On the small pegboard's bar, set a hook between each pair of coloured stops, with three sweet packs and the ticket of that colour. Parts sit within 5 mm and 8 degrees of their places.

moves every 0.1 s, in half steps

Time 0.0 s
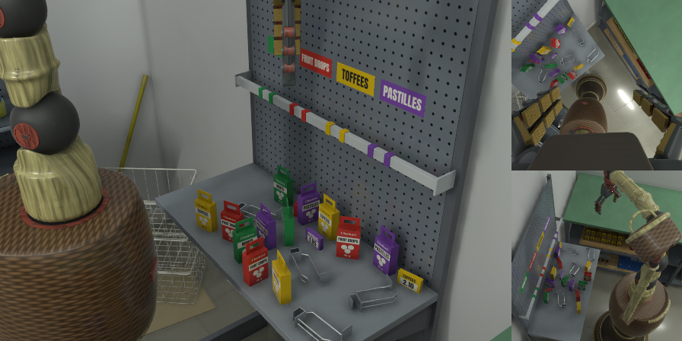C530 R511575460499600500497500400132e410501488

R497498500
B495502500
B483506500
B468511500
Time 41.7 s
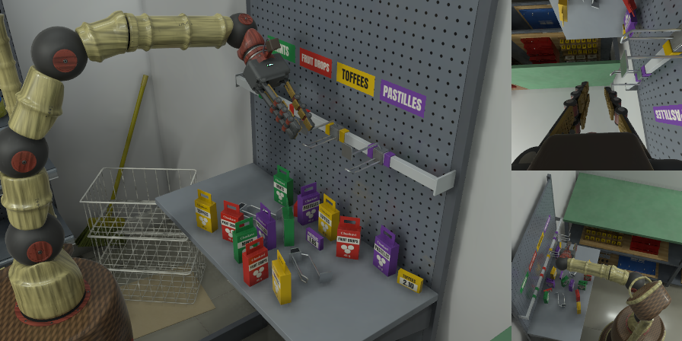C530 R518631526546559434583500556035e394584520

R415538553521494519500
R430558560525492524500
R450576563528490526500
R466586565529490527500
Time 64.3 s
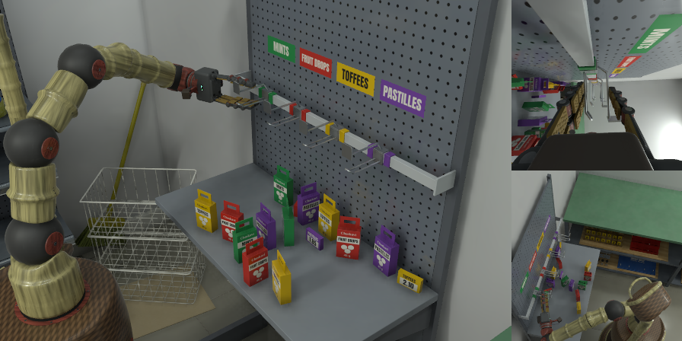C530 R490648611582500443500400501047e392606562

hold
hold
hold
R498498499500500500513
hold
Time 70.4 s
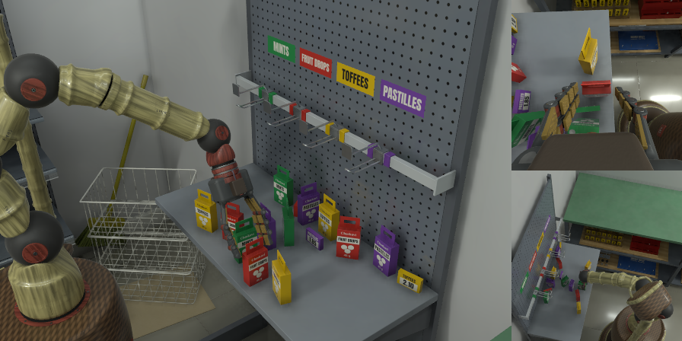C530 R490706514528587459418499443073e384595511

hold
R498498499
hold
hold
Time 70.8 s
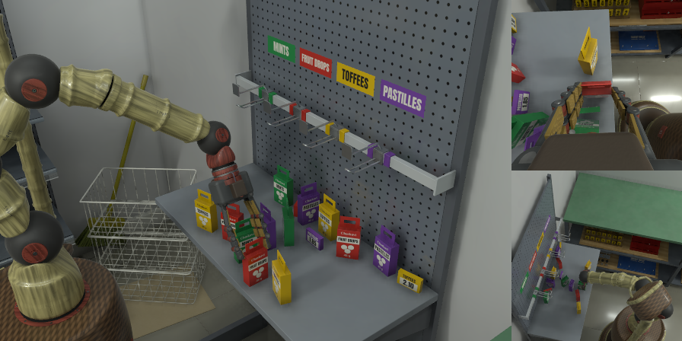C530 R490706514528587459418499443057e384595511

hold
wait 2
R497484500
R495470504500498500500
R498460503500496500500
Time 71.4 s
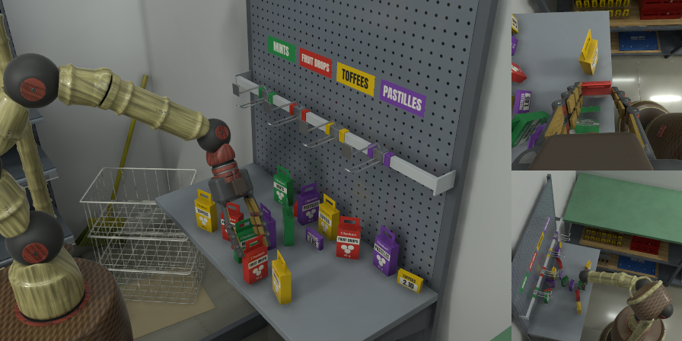C530 R490704514528587459418499442057e383594511

R500456500500494500500
R510442500500486500500
R517424500500476500500
R523406500498468499500
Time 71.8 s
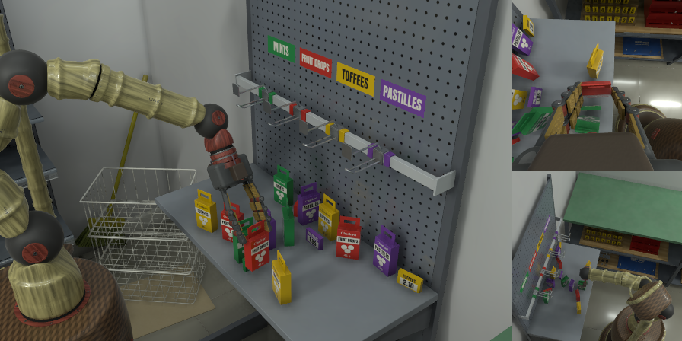C530 R492693515532587462425499434057e378591509

R524398501498464499500
R523402510497462500500
R520412520497460500500
R512428534497460500500
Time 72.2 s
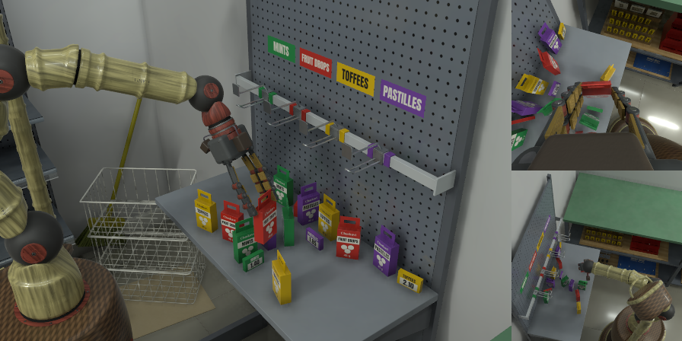C530 R497674517541586471445498416057e372588506

R506440545499462502500
R499452557500462503500
R494460564500460503500e491498498
R490468570500460503500e491500498
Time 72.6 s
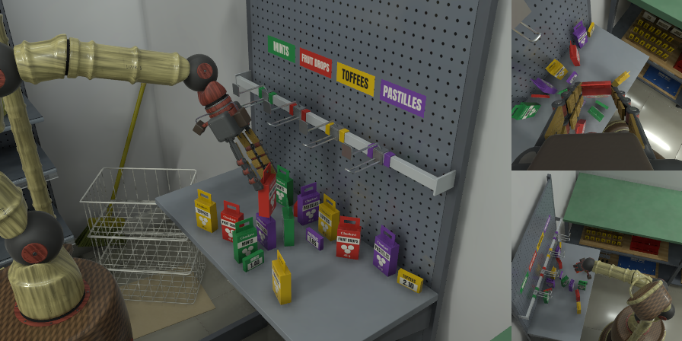C530 R497664528546587483471497404057e368586505

R486474575500460503500e496500499
R486478578500462503500e500496500
R487482580502460501500e502496501
R488484579502460501500e503498502
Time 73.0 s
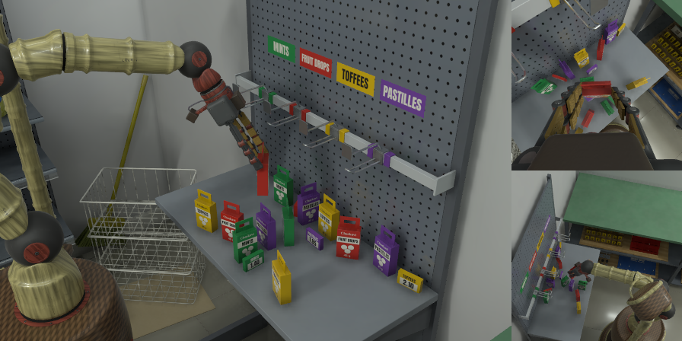C530 R495660545548588496498496400057e367586505

R489484574503460500500
R491484568503460500500
R492484560503460500500
R500484550503460500500
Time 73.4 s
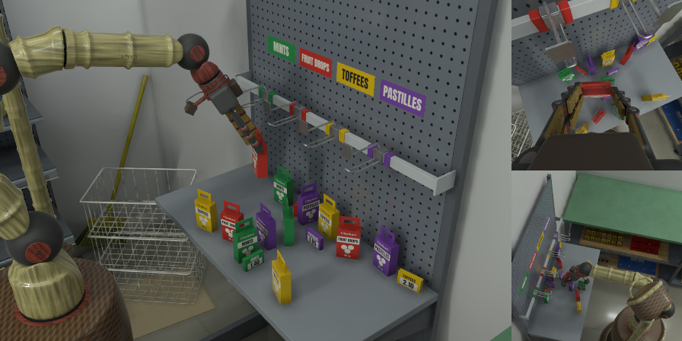C530 R493657559547588510527497404057e368585505

R504484541504462498500
R509486524504466498500
R510486513504470498500
R510488503504478498500
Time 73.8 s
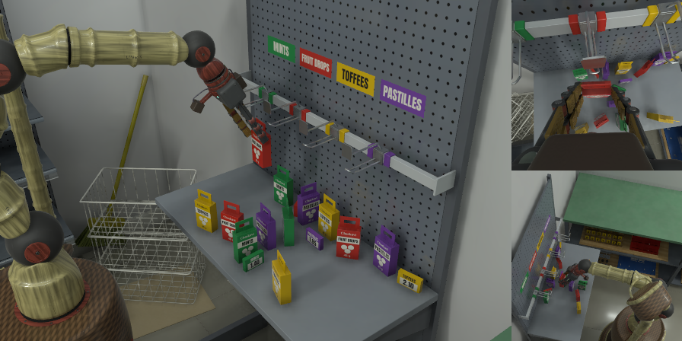C530 R495654566543587523550499413057e370585506

R507492500503486500500
hold
hold
hold
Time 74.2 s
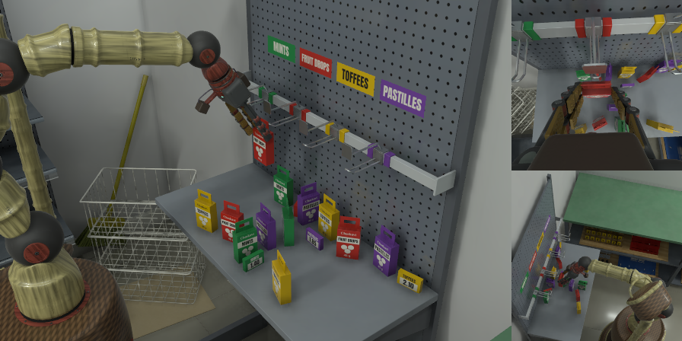C530 R496654566542587527555500417057e371585507

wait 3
R498496496
hold
hold
R497496498
hold
hold
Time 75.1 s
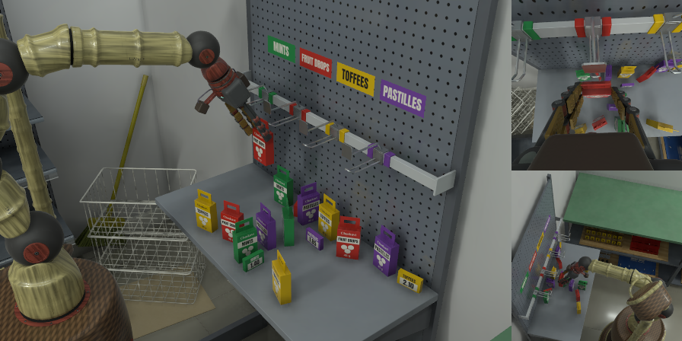C530 R496654566542587527555500416057e371585506

R505498504
R512502507
R519504512502498501500
R520506513
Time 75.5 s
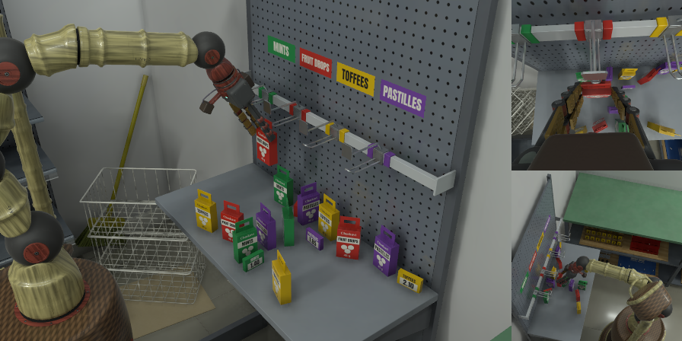C530 R499655568541587528556500417057e374585508

R520506513
R519508512
R522504514
R528500519
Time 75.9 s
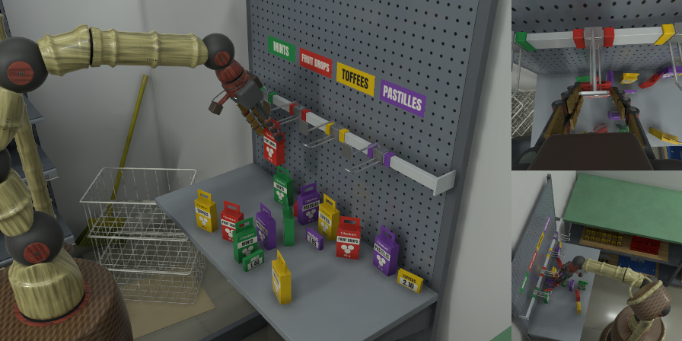C530 R504657571541587528556501417057e379586510

R537498523
R544496528
R542494527
R537494523
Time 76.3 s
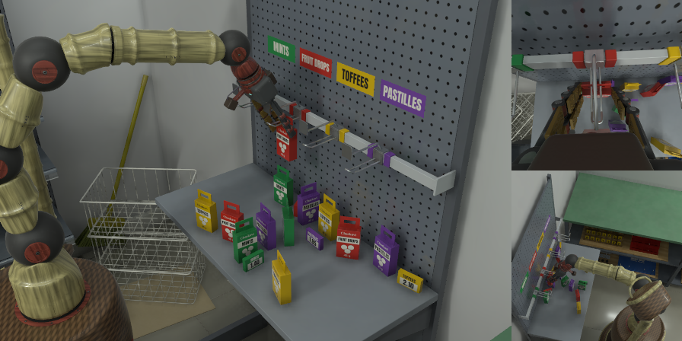C530 R513657577540587528556501417057e389587514

R526496515
R516498509
R508498503
hold
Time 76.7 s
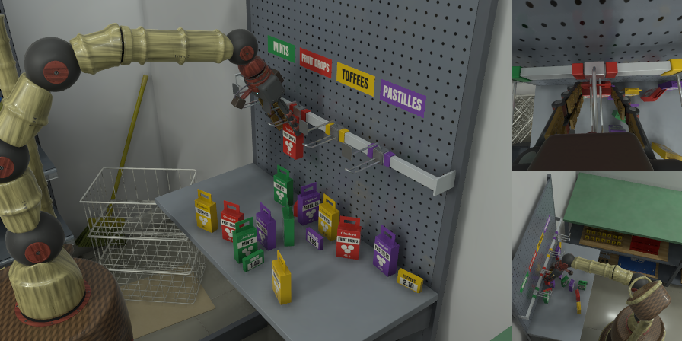C530 R517657580541587528556501417057e393588517

hold
hold
R497496498500500500512
hold
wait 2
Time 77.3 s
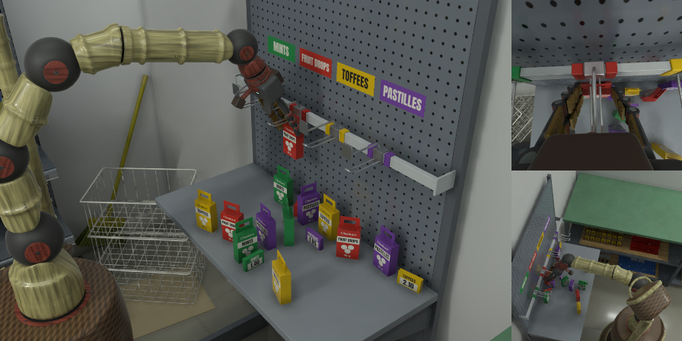C530 R517657580541587528556501417058e393588517

hold
hold
hold
hold
R494490495
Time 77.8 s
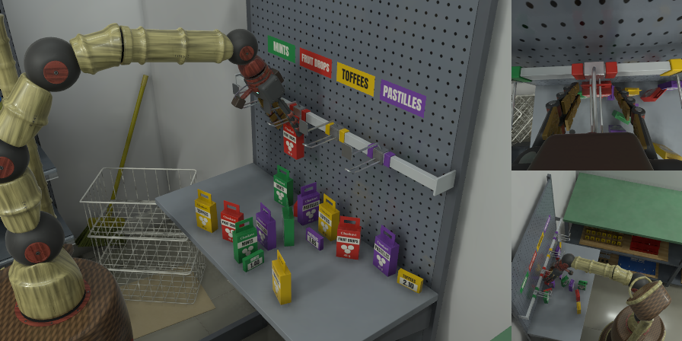C530 R517657580541587528556501417069e393588517

R489478492
R481466488
R478460486
R470468480499502502504
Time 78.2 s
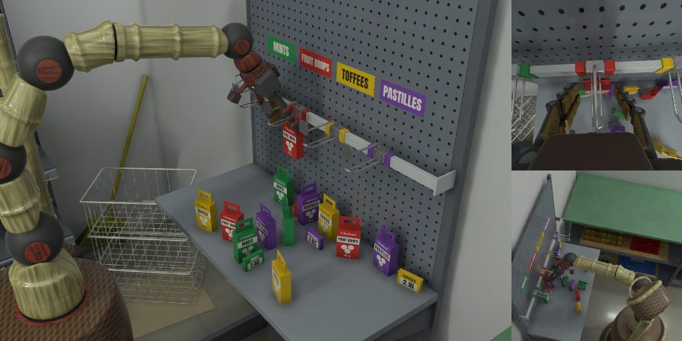C530 R514652578541587528556500417069e390587515

R459482471498506503500
R447500465496510505500
R437516457495512506500
R441538452494518508500
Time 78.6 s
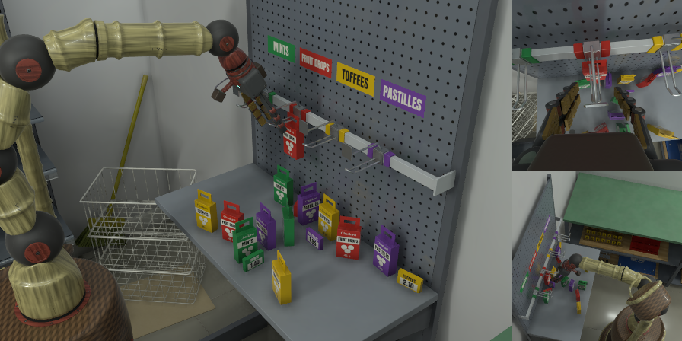C530 R504652571540589523551500414072e381585511

R452564451494528511500
R469586451494534511500
R485594454494534511500
R499594452496534509500
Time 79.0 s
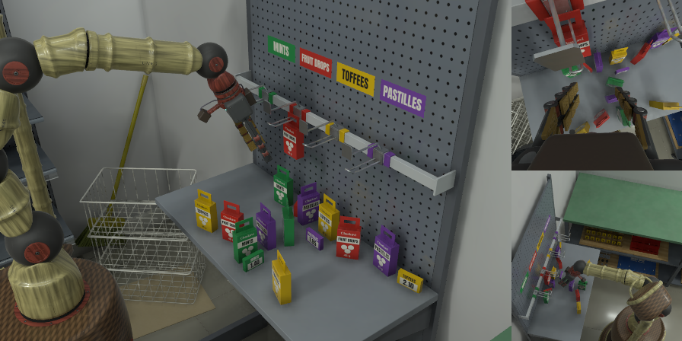C530 R497668561538592512531499405073e378586510

R513590450498532509500
R522582451500528507500
R529568459499522504500
R524550468500516503500
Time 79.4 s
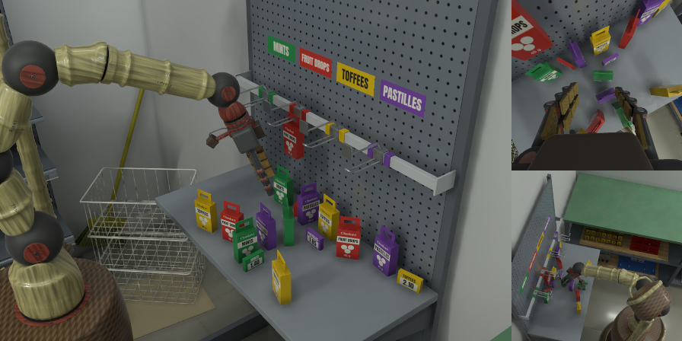C530 R502686552534594503511499401073e385589512

R518532476502510501500
R509514484500506500500
hold
R498498499
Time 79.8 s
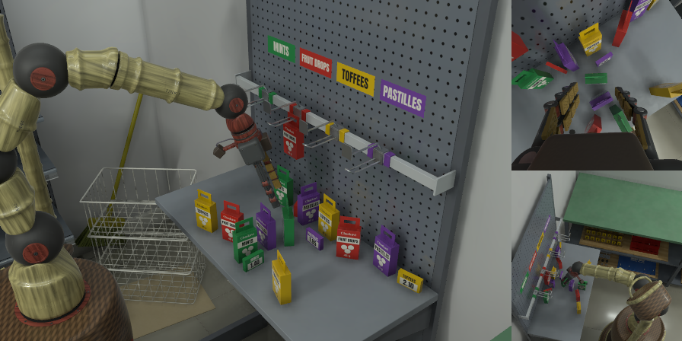C530 R505691549533594502506500400073e389590513

R498498499500500500500
hold
R501504498
R506518499
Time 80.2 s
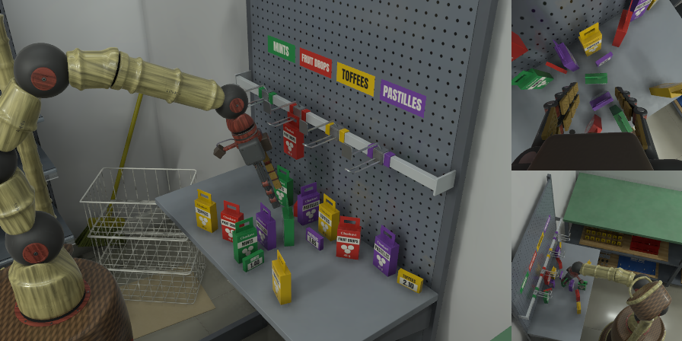C530 R505691549533594502506500400073e389590513

R511532498
R514542498
R516544499
R516544499
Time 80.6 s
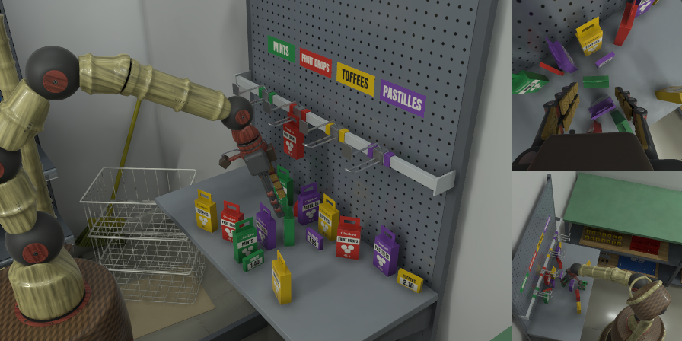C530 R508700549533594502506500400073e395593515

R513536500500500500482
R508530499
R506518499
R501506498
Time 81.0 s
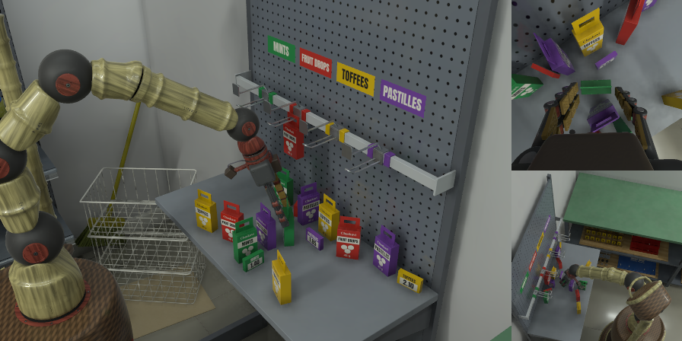C530 R511707549533594501506499400071e399595516

hold
hold
hold
hold
hold
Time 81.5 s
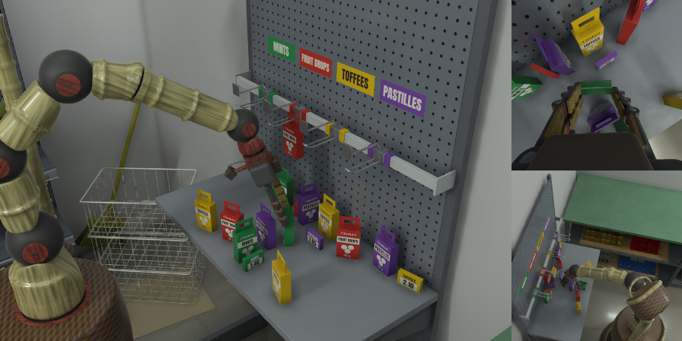C530 R511707549533594501506499400057e399595516

Re500508500
hold
hold
R496482499
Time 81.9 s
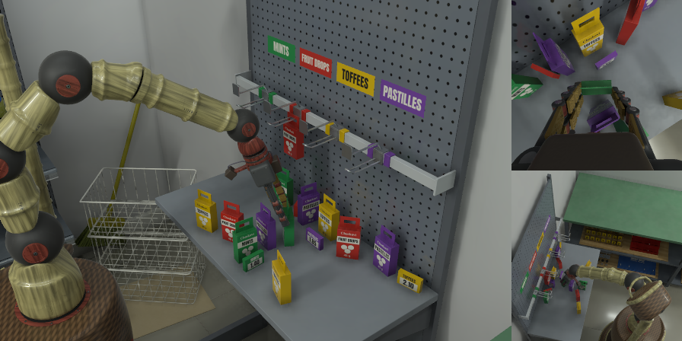C530 R511707549533594501506500400057e399595516

R494464498
R494446501500498497500
R496438502500496497500
R497428508500492497500
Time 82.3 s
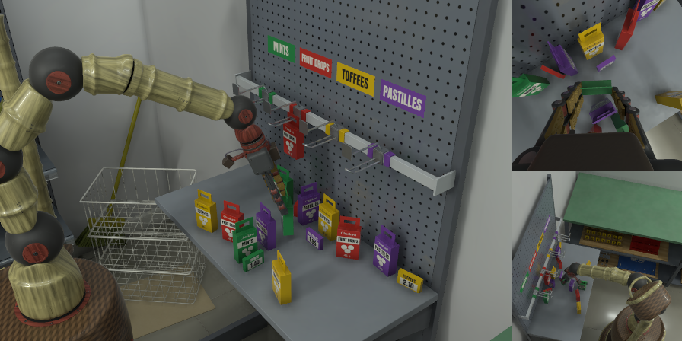C530 R510697550534594502508499400057e395593515

R495424514500488497500
R475424529498484496500
R453430545500482497500
R434436560501482498500
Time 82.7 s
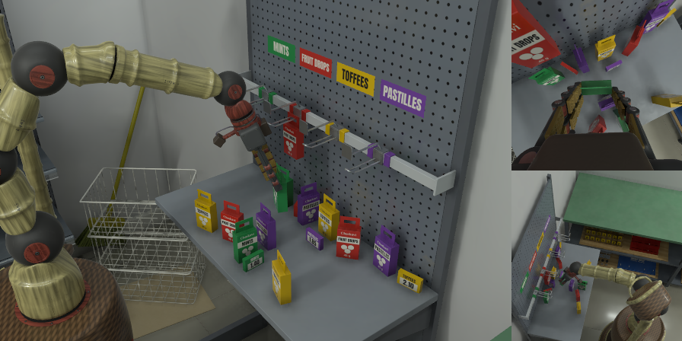C530 R504682557536593505519498402057e388589513

R422446566501482498500
R417454570503482500500
R414460573503480500500
R418458576502480501500
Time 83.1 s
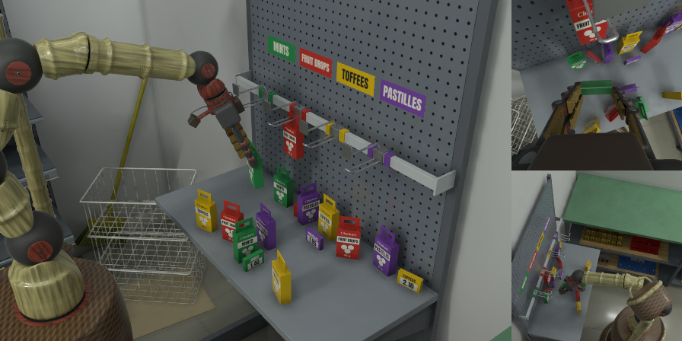C530 R487673572536593511532499405057e376586511

R419458577502480501500
R431448581503478502500
R443442582502476504500
R470436575501476506500
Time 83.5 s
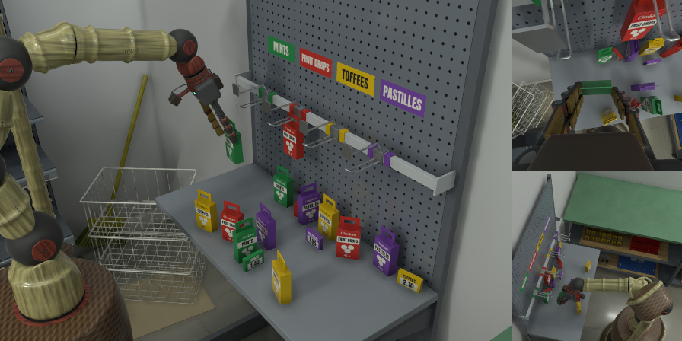C530 R474663589533593516546499411057e372585510

R493442562498478506500
R509452542498484506500
R511466526499490504500
R506480509
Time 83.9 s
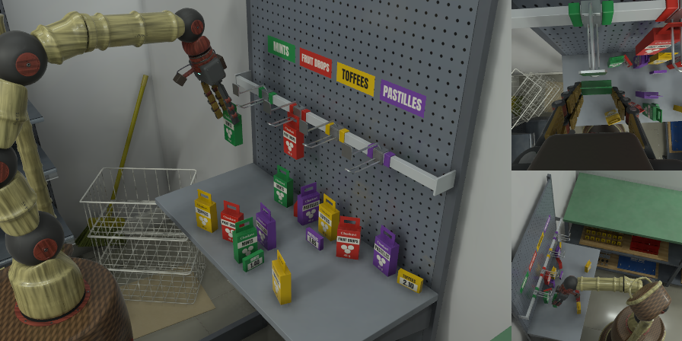C530 R476655597527594518555500417057e377584515

hold
hold
hold
R508500503
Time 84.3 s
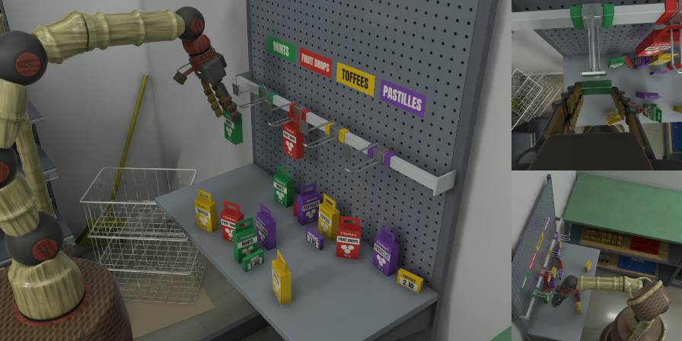C530 R475654597528594518555500417057e378584515

R514502508
R519506512
R518506513
R519506515
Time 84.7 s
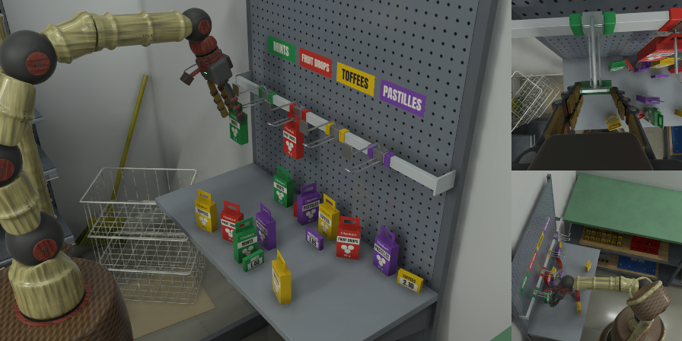C530 R480656600527594518555500417057e381585518

R520508513
R525506514
R530502517
R537496523
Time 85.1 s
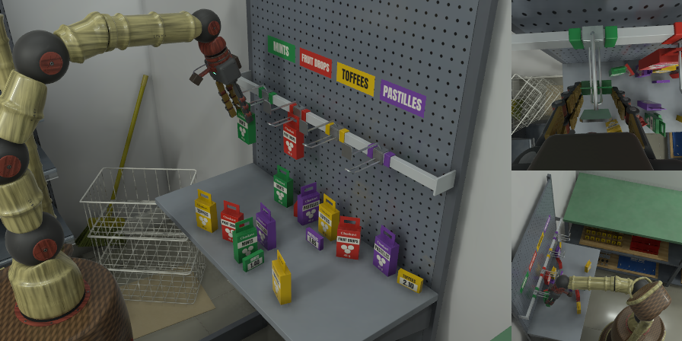C530 R486658604527594518555500417057e386586522

R542496527
R542494527
R537494523
R526496515
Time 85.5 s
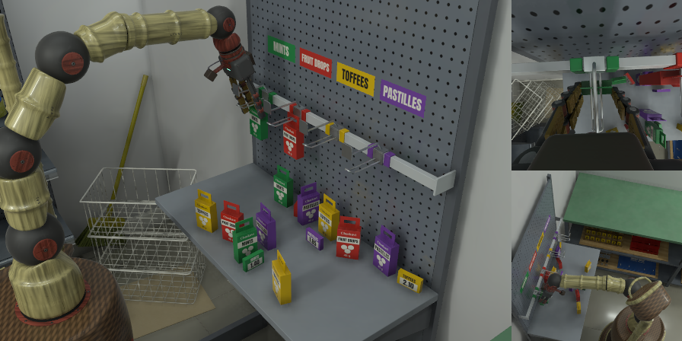C530 R494658610527595518555500416057e394589529

R516498509
R508498503
hold
hold
hold
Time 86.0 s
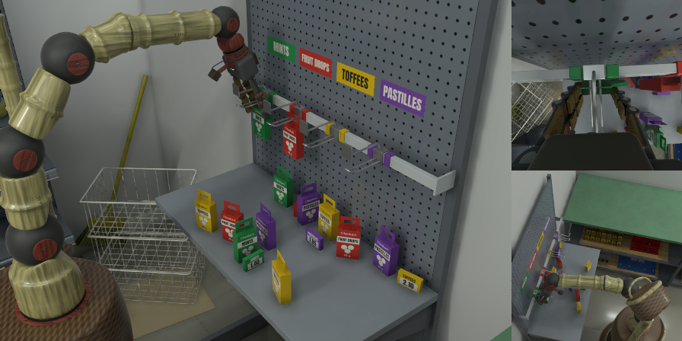C530 R496658611527594518555500417057e396590530

R497496498498498499512
hold
R497496498500500500500
hold
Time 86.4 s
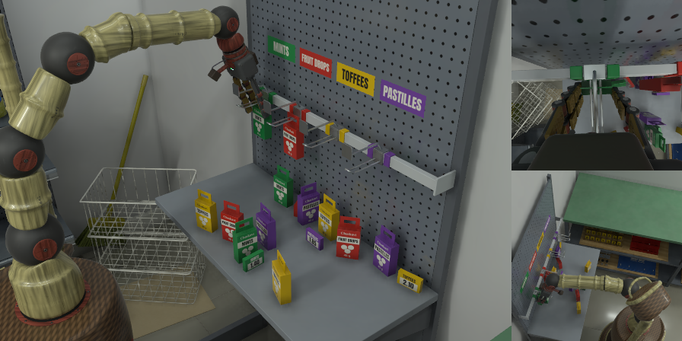C530 R496658611528594518555500417058e396590530

hold
hold
hold
hold
R497494498
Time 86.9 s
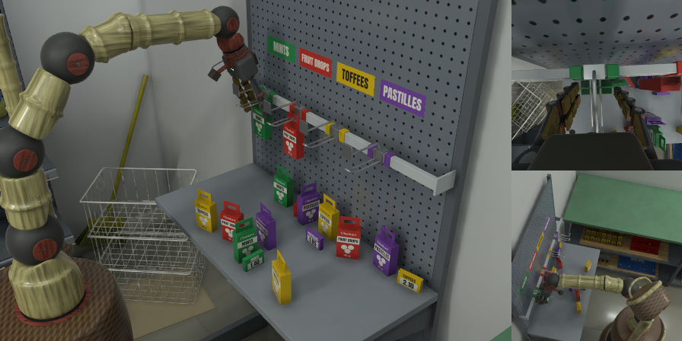C530 R496658611527594518555500417069e396590530

R494482495
R489468494
R484458491
R481460488500500500504
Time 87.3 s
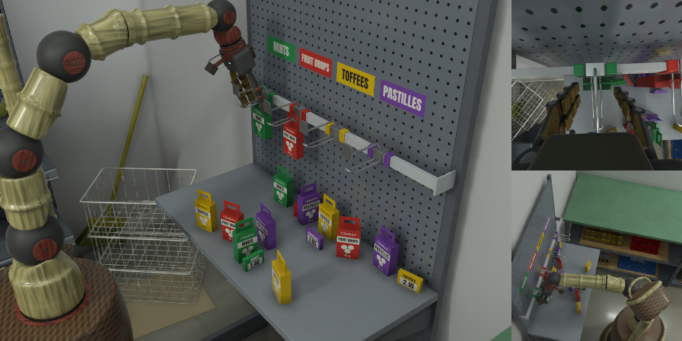C530 R494652610528594518555500417069e395589529

R470470480502498497500
R456484472505498494500
R448500466507496490500
R448518466508496489500
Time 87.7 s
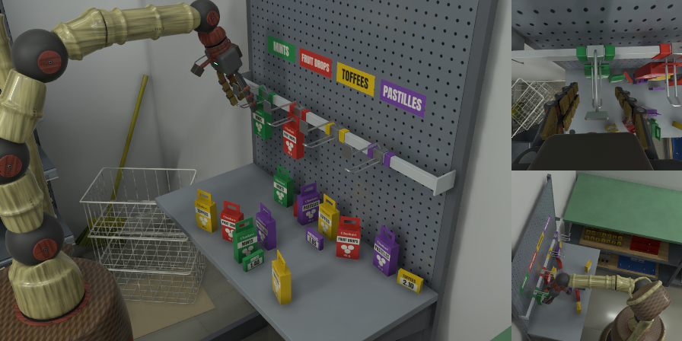C530 R486651604532592522557500418073e385585521

R461548465508494489500
R477574465509494492500
R493592467508494493500
R504598468506494495500
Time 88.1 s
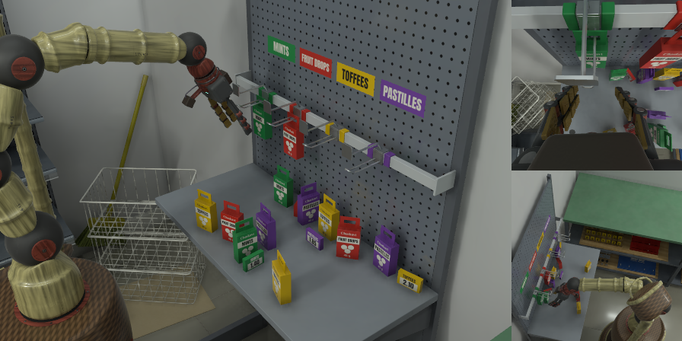C530 R482667598537588529560501420073e376586513

R517600470505494494500
R530596470504494495500
R549584469502496497500
R564572468501496498500
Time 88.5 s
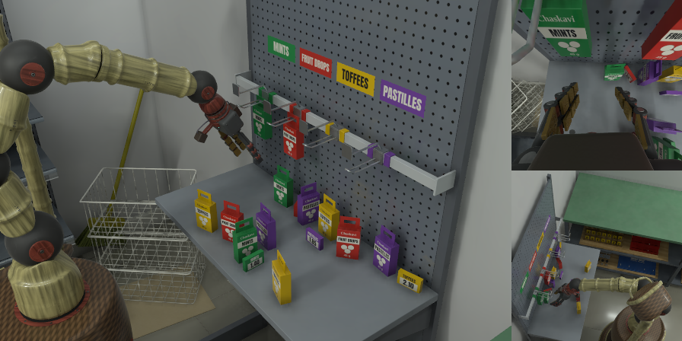C530 R490686592538587533563502423073e381589515

R571550473500496497500
R565534477498498499500
R549514485
R531508489497500500500
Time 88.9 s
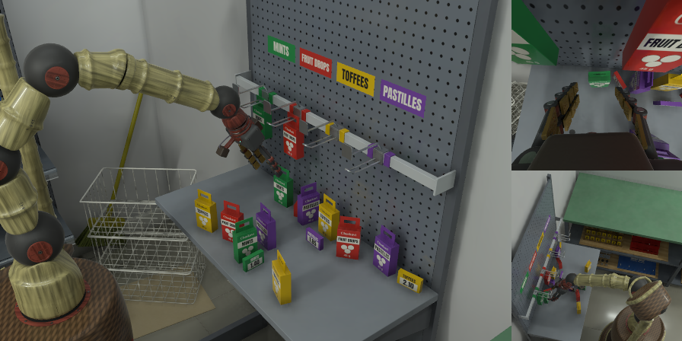C530 R503694588537587533565501424073e391592518

R515500494
hold
hold
hold
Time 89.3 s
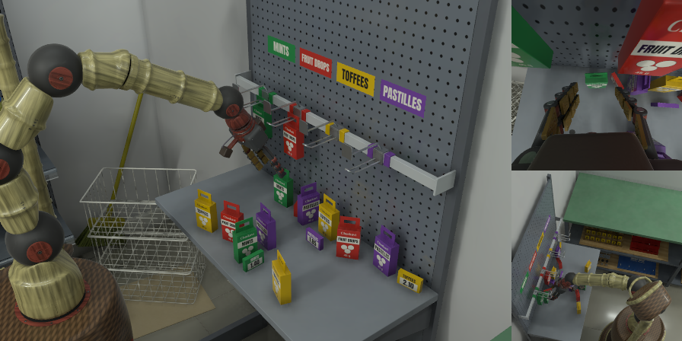C530 R504694588537587532565500424073e393593519

hold
hold
R498496499
R497494500
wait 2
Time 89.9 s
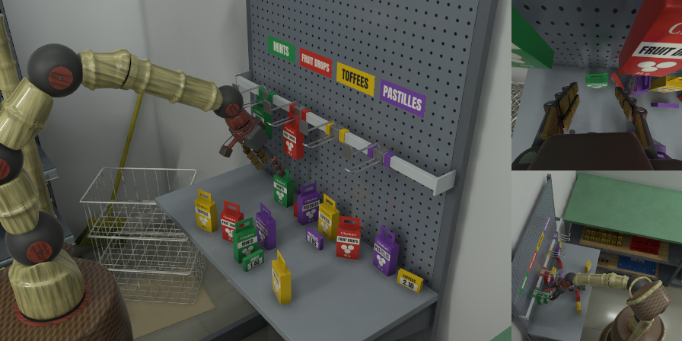C530 R504694588537587532565500424073e393593519

hold
R505508504
R510522507
R516536512
R518540513
